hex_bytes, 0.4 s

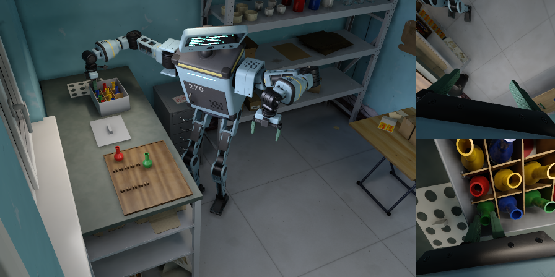R -683 1286 2043, 0 100 0, 47 0 -88, 22. L 309 1114 1389, 0 100 0, 90 0 -43, 110. Base. Camera 1376, 2 64 77, 100 -3 0

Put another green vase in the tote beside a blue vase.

800800800800800800AB0800800800800800800000800800800
